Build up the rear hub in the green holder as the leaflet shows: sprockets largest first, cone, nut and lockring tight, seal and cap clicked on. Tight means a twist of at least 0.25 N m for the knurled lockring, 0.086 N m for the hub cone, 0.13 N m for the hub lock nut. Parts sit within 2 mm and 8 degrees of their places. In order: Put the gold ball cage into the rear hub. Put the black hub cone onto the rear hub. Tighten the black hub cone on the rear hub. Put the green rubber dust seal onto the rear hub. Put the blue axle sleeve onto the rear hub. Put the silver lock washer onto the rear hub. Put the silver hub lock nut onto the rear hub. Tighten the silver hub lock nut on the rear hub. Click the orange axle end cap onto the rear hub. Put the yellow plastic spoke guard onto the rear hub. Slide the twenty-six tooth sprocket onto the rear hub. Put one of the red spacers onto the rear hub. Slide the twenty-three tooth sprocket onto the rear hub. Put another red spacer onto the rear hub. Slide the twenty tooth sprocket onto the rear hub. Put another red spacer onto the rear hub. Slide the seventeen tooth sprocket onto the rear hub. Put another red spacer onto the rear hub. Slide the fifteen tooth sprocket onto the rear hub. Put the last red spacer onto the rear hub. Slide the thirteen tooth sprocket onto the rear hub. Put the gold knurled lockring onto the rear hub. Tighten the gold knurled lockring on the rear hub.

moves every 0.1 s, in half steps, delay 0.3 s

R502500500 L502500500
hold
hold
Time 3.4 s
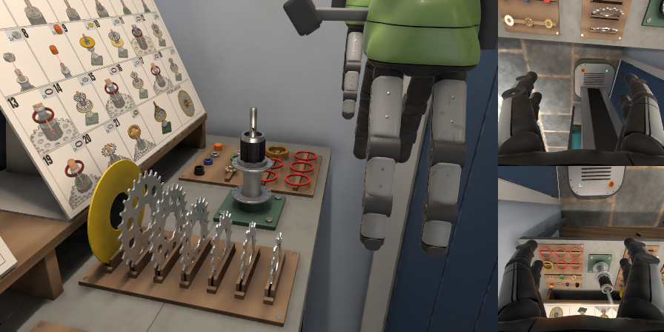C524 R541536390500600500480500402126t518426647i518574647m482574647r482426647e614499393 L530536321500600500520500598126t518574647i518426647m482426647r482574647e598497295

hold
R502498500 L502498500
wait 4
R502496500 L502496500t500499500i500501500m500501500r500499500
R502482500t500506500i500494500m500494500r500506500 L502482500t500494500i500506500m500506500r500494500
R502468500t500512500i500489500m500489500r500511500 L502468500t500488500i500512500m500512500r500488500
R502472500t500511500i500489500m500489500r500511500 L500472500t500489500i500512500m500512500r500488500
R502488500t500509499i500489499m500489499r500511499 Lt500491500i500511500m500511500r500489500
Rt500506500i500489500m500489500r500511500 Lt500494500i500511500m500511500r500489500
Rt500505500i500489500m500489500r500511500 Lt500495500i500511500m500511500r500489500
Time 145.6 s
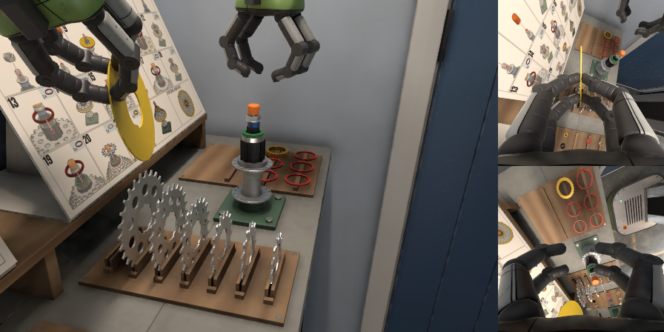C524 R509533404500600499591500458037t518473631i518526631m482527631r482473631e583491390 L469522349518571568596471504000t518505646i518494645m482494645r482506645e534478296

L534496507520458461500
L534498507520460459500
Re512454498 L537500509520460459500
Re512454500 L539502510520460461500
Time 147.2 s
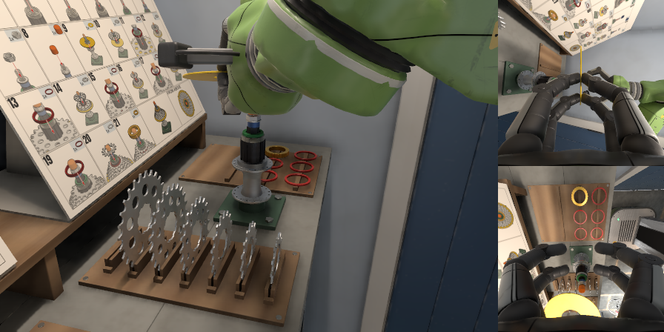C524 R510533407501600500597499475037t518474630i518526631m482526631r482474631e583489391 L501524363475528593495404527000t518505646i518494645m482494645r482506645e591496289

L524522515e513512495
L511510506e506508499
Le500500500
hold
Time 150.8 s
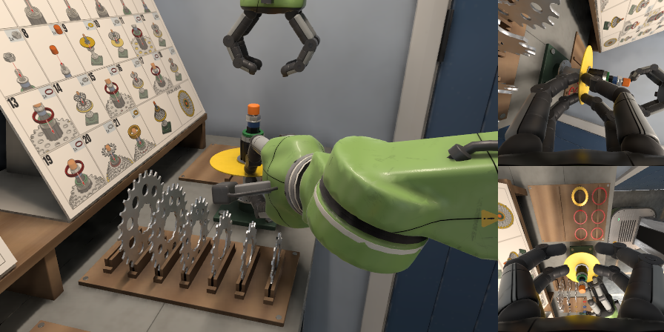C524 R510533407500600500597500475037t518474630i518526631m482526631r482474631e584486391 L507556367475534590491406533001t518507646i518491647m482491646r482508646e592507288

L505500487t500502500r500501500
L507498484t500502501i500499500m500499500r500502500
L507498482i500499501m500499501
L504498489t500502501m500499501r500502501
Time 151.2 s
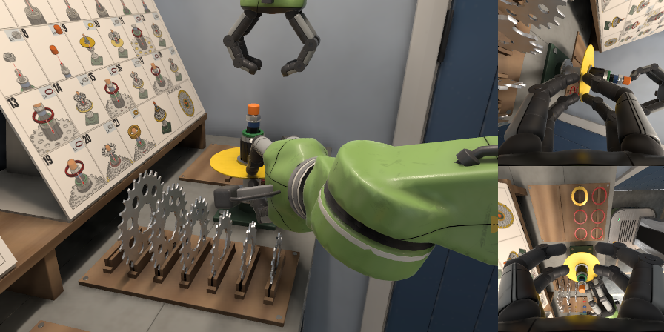C524 R510533407500600500597500475037t518474630i518526631m482526631r482474631e584486391 L508556364475535590491406533004t518510645i518489646m482489646r482509646e593507288

Lr500502501
hold
hold
L501472485497506507500t500502500i500498500m500498500r500503500
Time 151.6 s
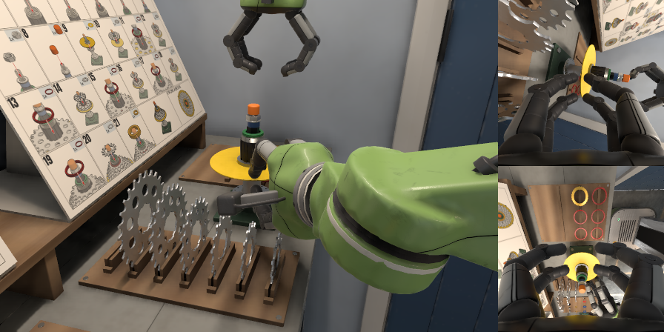C524 R510533407500600500597500475037t518474630i518526631m482526631r482474631e584486391 L509556362475535590491406533008t518512646i518488647m482488646r482512646e594507288

L499448474495514513500
L490448473495516515500t500502500m500498500r500502500
L486466481493518516500
L481478486490524520500
L479484488487532527500
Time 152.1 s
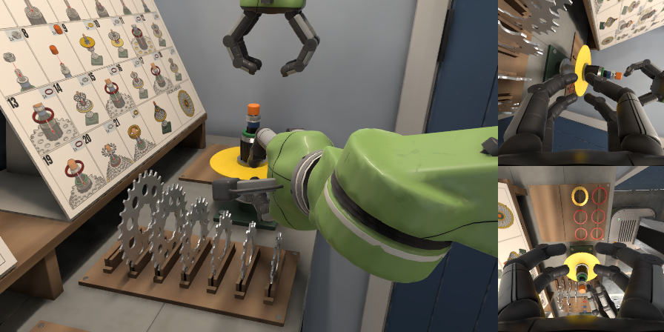C524 R510532407500600500597500475037t518474630i518526631m482526631r482474631e584486391 L508549358479535591500407536011t518514646i518486647m482486647r482514647e594505288

L475484487485538534500
L468482484483542536500
L461480481483542538500
L459478480483542538500
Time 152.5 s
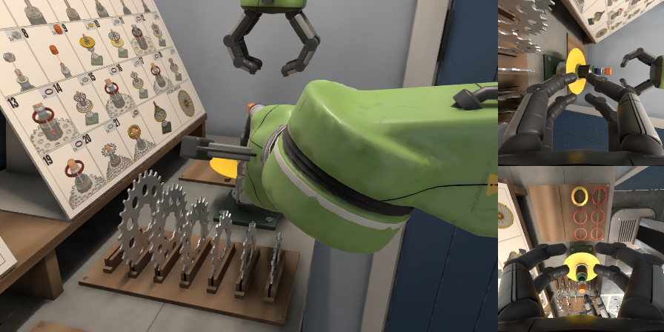C524 R510533407500600500597500475037t518474630i518526631m482526631r482474631e584486391 L504546356489539591520411540012t518514646i518486647m482486647r482514647e585505289

L459480478481542539500
L461482478481542539500
L461484480481542539500
L461486481481542539500
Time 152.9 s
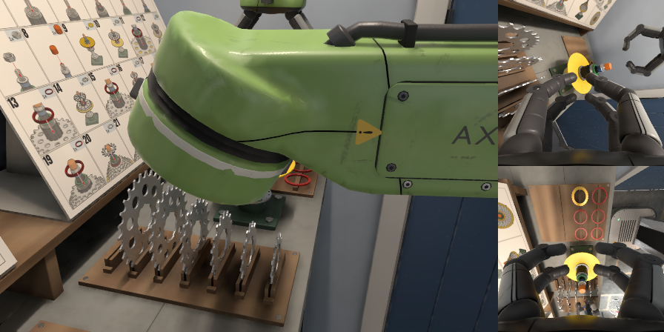C524 R510533407500600500597500475037t518474630i518526631m482526631r482474631e584486391 L497542352504548588555426538012t518514646i518486647m482486647r482514647e569502290

L459488480481542537500
L458492476483540536500
L454496475483540536500
L453500473483542538500
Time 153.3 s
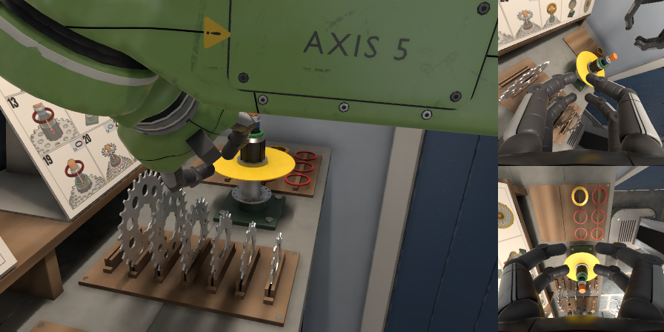C524 R510533407500600500597500475037t518474630i518526631m482526631r482474631e584486391 L488540348514561578582449525012t518514646i518486647m482486647r482514647e555497292

L455502473481542539500
L460504474483538538500
L470504482485534534500
L479502488488530529500
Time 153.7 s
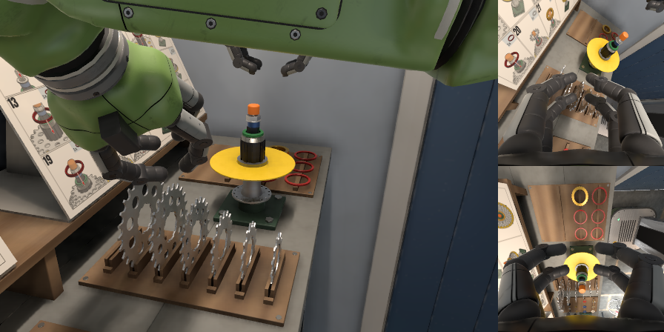C524 R510533407500600500597500475037t518474630i518526631m482526631r482474631e584486391 L479540342518573566596474503012t518514646i518486647m482486647r482514647e544493293

L486502493488524523500
L489506494491518516500
L490518500496510509500
L491526504
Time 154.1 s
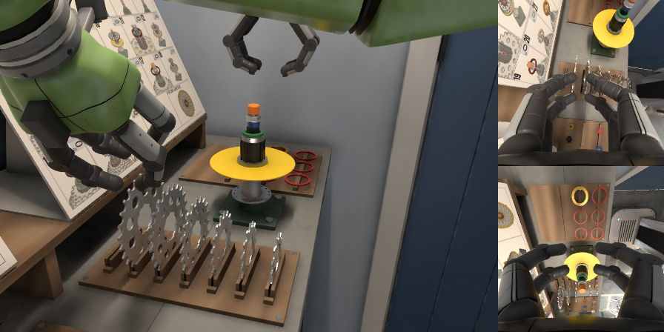C524 R510533407500600500597500475037t518474630i518526631m482526631r482474631e584486391 L472542339515582555598495481012t518514646i518486647m482486647r482514647e540492295

L495520505
hold
hold
hold
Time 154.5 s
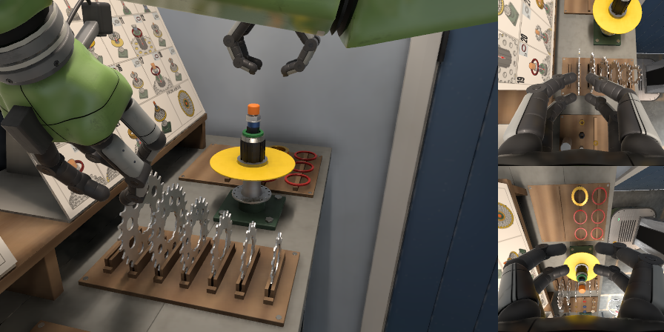C524 R510533407500600500597500475037t518474630i518526631m482526631r482474631e584486391 L470546339514585552597499475012t518514646i518486647m482486647r482514647e538493296

hold
L504508507498498500500
L505518513
L505522515
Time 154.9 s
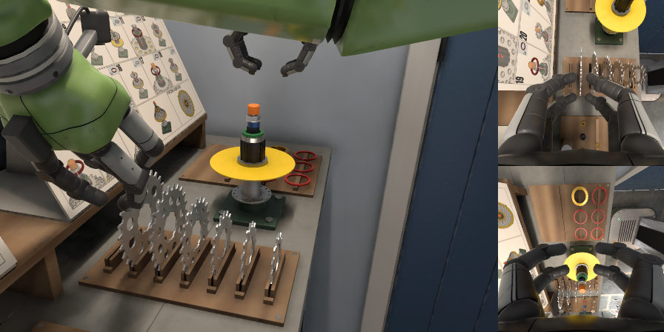C524 R510532407500600500597500475037t518474630i518526631m482526631r482474631e584486391 L470546339514585552597500475012t518514646i518486647m482486647r482514647e538493296

L505518513500500502500t500498500i500503500m500503500r500497500
L506514511t500496500i500505500m500505500r500495500
L506510507t500496500r500495500
Lt500496500i500505500m500505500r500495500
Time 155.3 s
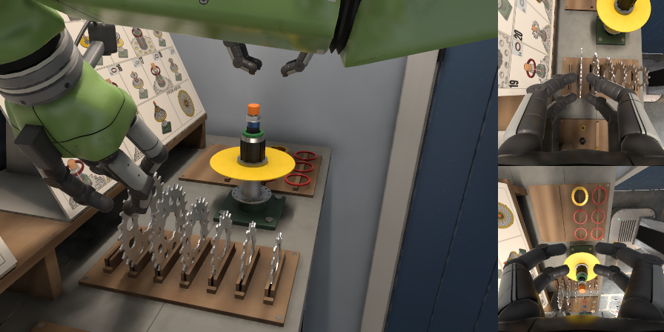C524 R510533407500600500597500475037t518474630i518526631m482526631r482474631e584486391 L470550342513585551597500476012t518514646i518486647m482486647r482514647e538494297

Lt500496500i500505500m500505500r500495500
Lt500496500i500505500m500505500r500495500
Lt500496500i500504500m500504500r500499500
Lt500496498i500507496m500507496r500492496
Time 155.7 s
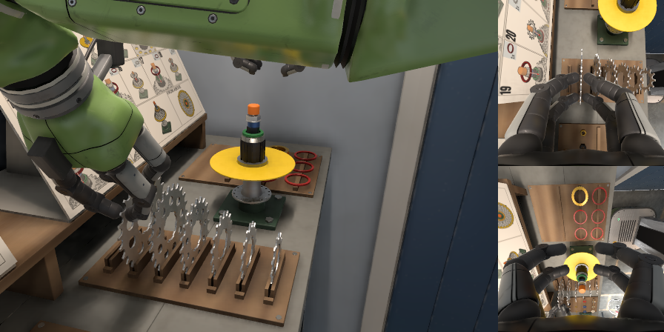C524 R510532407500600500597500475037t518474630i518526631m482526631r482474631e584486391 L470552343513585551597500476001t518509646i518492647m482492647r482508647e539495297

Lt500488493i500519489m500519489r500480489
Lt500481488i500529481m500529481r500470481
Lt500479487i500530480m500530480r500469480
L502492502t500480488i500530481m500530481
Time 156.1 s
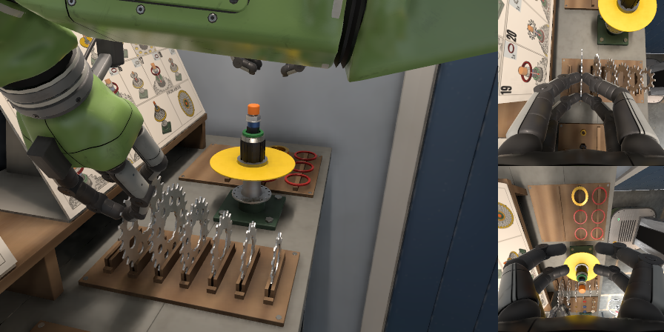C524 R510533407500600500597500475037t518474630i518526631m482526631r482474631e584486391 L470552343513585551597500476000t518507646i518494646m482494646r482507646e539495297

L503464505t500481489r500470481
L506430509
L507404515
L510400516
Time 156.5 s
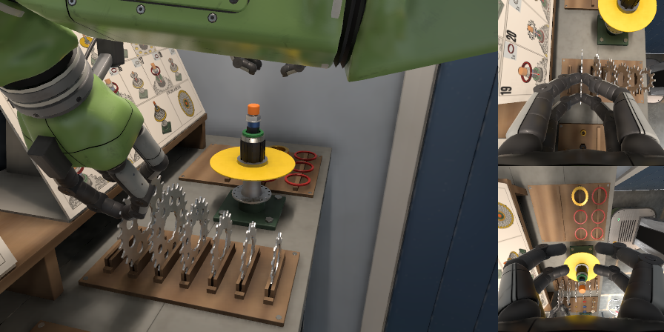C524 R510533407500600500597500475037t518474630i518526631m482526631r482474631e584486391 L471550343513585551597500476000t518506645i518495646m482494646r482506646e539494298

L510416516501498496500e493468506
L511446512504494489500e490476502
L508468509510482478500e487484497
Re498500500 L507480505515472466500e485480489
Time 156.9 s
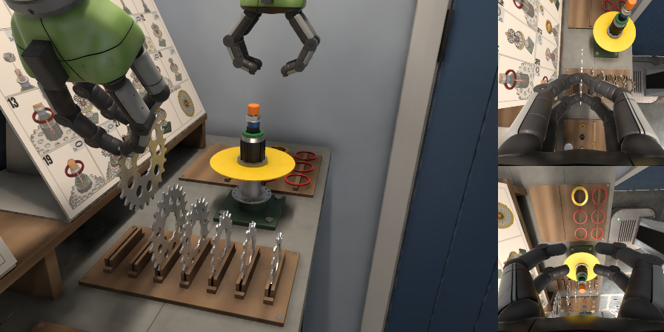C524 R510532407500600500597500475037t518474630i518526631m482526631r482474631e584486391 L472531346512585551597500477000t518506645i518495646m482494646r482506646e540488299

L513488501518466459500
L517488505520462457500
L522492506519460455500
L522490508521462455500
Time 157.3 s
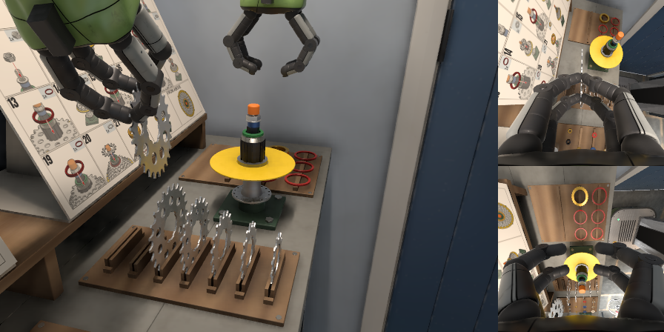C524 R510533407500600500597500475037t518474630i518526631m482526631r482474631e584486391 L474526348520575563597477496000t518506645i518495646m482494646r482506646e538484297

L524494507522462457500
L526496509520462457500
L528498508519462455500
L529500510519462455500
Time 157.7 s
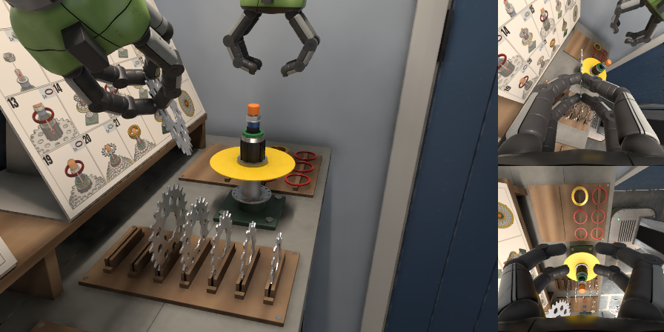C524 R510532407500600500597500475037t518474630i518526631m482526631r482474631e584486391 L478524350522561576586451514000t518506645i518495646m482494646r482506646e541485294

L531502510520464457500
L531502512519466461500
L539504519519466461500
L548506527518466459500
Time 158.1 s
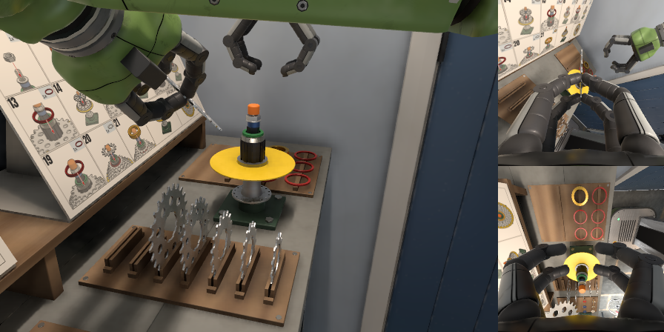C524 R510533407500600500597500475037t518474630i518526631m482526631r482474631e584486391 L483524352515542589557423527000t518506645i518495646m482494646r482506646e550489291

L556510531520464459500
L554512532520464459500
L549516529518466459500
L539512522517470464500
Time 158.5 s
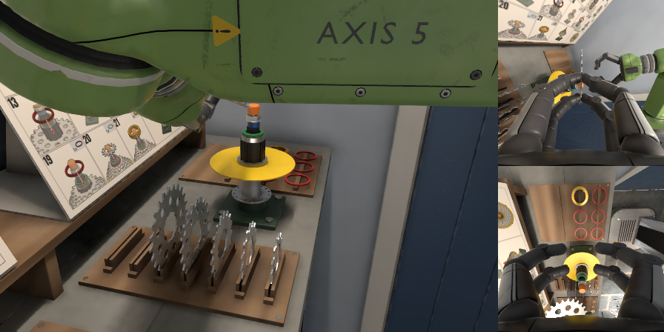C524 R510533407500600500597500475037t518474630i518526631m482526631r482474631e584486391 L491525357503530595530409528000t518506645i518495646m482494646r482506646e565494291

L532510518511478473500
L528508519503486485500
L532512528494492493500
L538516533489498496500e533506499
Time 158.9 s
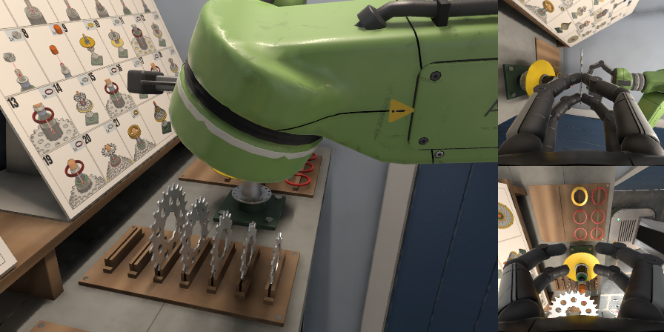C524 R510533407500600500597500475037t518474630i518526631m482526631r482474631e584486391 L499528363488521597499402521000t518506645i518495646m482494646r482506646e580497290

Re502496500 L527510523491500498500e520510500
L514502509e508508498
Le500500500
hold
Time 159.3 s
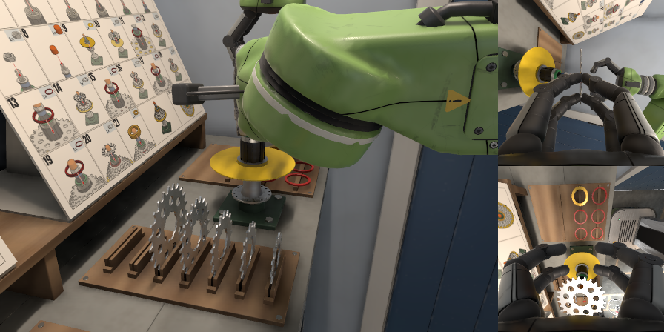C524 R510533407500600500597500475037t518474630i518526631m482526631r482474631e584486391 L505531368487527595496404527000t518506645i518495646m482494646r482506646e586497290

R502504498 L500500498
R501532496 L498510498500504500500
R501562494 L498522500500506500500
R500590490 L498536500
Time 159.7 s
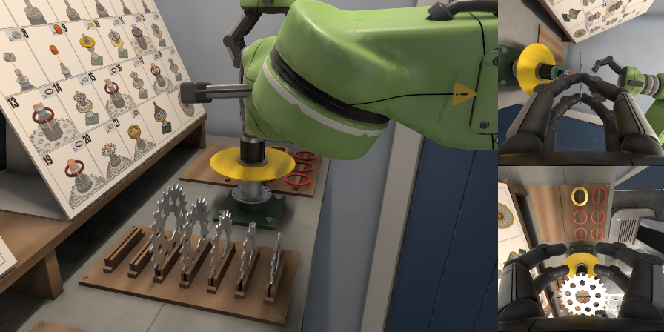C524 R510533407500600500597500475037t518474630i518526631m482526631r482474631e584486391 L505531368487527595496404527000t518506645i518495646m482494646r482506646e587497290

R498602488500500502500 L500544500
R498610488 L502546500
R500604488 L502540502
R500590490 L502526502
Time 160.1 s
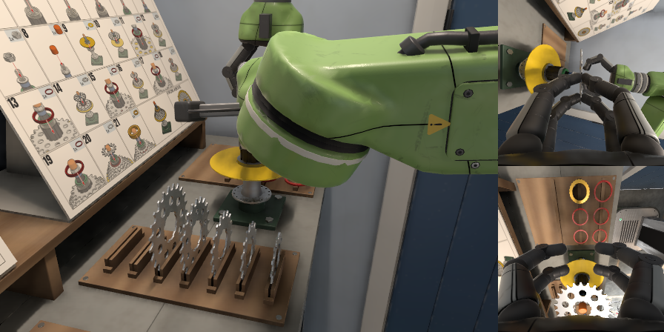C524 R509552405501600500597499475037t518474630i518526631m482526631r482474631e585494390 L504539368489527596496404527000t518506645i518495646m482494646r482506646e583500290

R500570492 L502512502
R501538496 L504504497
R502512498 L503504495
L503502495
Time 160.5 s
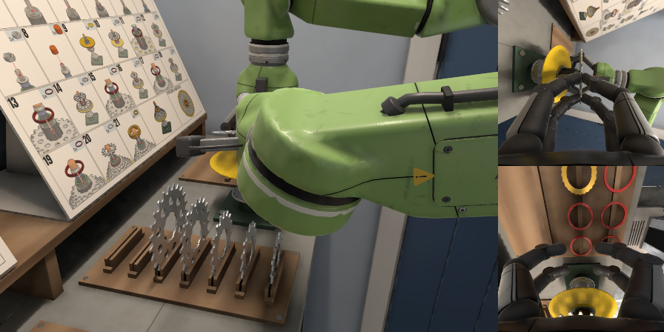C524 R509568403501600500597499475037t518474630i518526631m482526631r482474631e585501390 L504544368489527596497404527000t518506645i518495646m482494646r482506646e582502291

L503500495
L501502496
L501502496
L503504495
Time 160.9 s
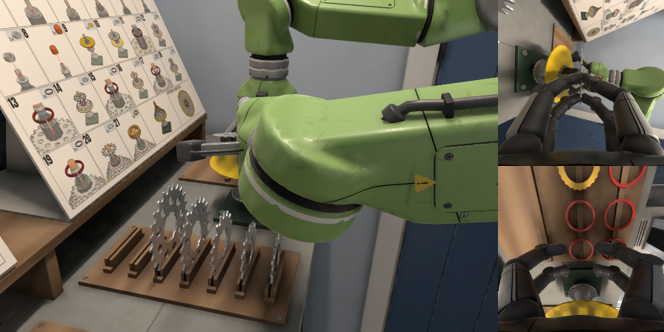C524 R509570403500600500597500475037t518474630i518526631m482526631r482474631e585502390 L504544368489527596497404527000t518506645i518495646m482494646r482506646e582502291

L504504497
L502504498
L500502498
L502502500
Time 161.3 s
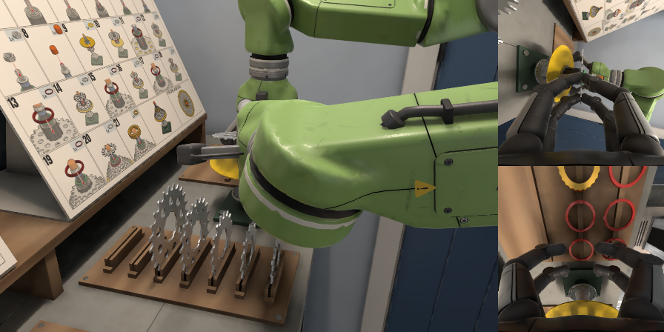C524 R509570403500600500597500475037t518474630i518526631m482526631r482474631e585502390 L504545368489527596496404527000t518506645i518495646m482494646r482506646e582502291

L504504499
L504504499
L502506500
L500508500
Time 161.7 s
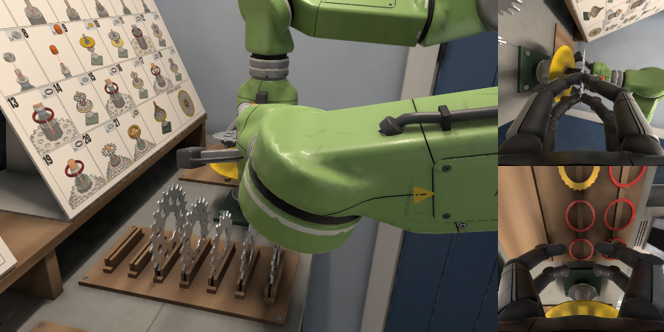C524 R509570403500600500597500475037t518474630i518526631m482526631r482474631e585502390 L505546368489527596497404527000t518506645i518494646m482494646r482506646e582502291

L502514500
L502514500
L502514500
L502514500
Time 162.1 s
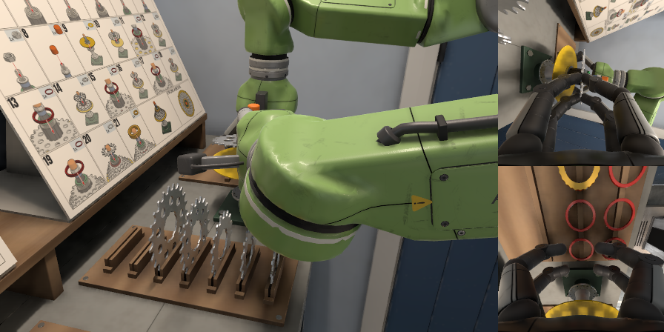C524 R509570403500600500597500475037t518474630i518526631m482526631r482474631e585502390 L504548368489527596496404527000t518506645i518494646m482494646r482506646e581503291

L502516500498500500500t500485492i500523487m500523487r500477487
Lt500495498i500508497m500508497r500492497
L502502498t500501500i500499500m500499500r500501500
Lt500501500i500499500r500501500
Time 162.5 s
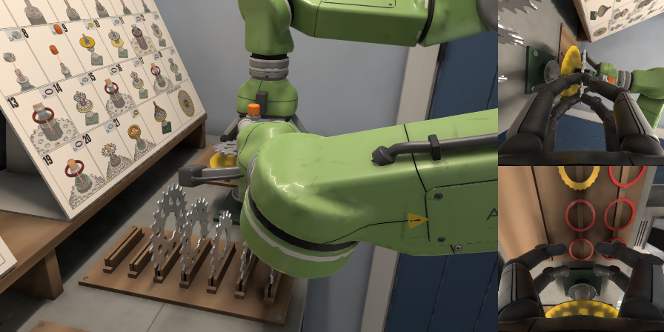C524 R509570403500600500597500475037t518474630i518526631m482526631r482474631e585502390 L504551368489527596497404527000t518506645i518494646m482494646r482506646e580504291

Lt500502499i500499499m500499499r500502499
L501500496t500502499i500499499m500499499r500502499
L502500491t500502500i500498500m500498500r500502500
L503502487i500498500m500498500
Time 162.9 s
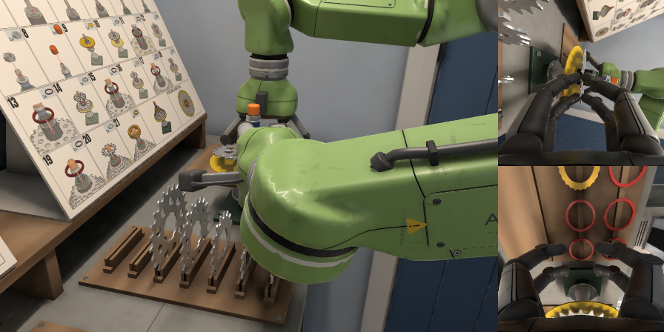C524 R509570403500600500597500475037t518474630i518526631m482526631r482474631e585502390 L504552367489528596497404527001t518508646i518492647m482492646r482508646e580504291

L503500487t500499500i500499500
L505500483t500499500
L505496483
L504498489m500501500
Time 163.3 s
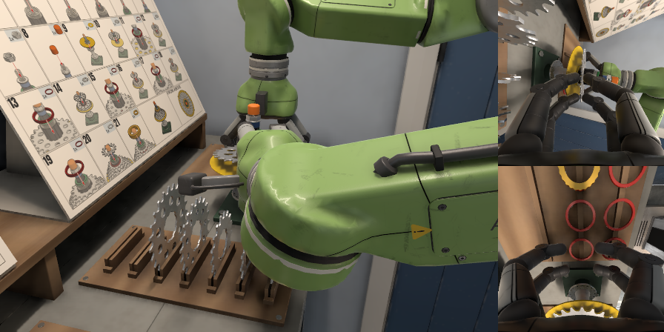C524 R509570403500600500597500475037t518474630i518526631m482526631r482474631e585502390 L505552365489528595497404528004t518510646i518490646m482490646r482510646e581504291

Lt500501500i500498500m500499500r500501500
Lt500502500r500502500
Lt500503501m500498500
R502500500 L502494498500502502500t500504501i500497500m500497500r500504500
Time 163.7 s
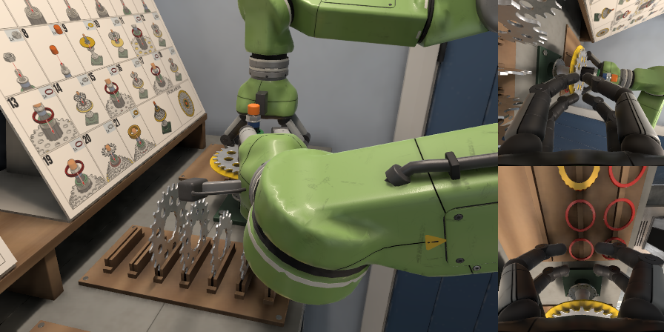C524 R509570403500600500597500475037t518474630i518526631m482526631r482474631e585502390 L505552363489528595497404527005t518510645i518489646m482489646r482511646e581504290

R502508500 L499472484497508507500r500503501
R502518500 L494448473495512513500
R504524499 L490452473493516516500
R504526499t500503500i500497499m500497500r500503500 L488468480492518518500
R502518500t500508500i500491499m500491500r500509500 L485482485489526525500
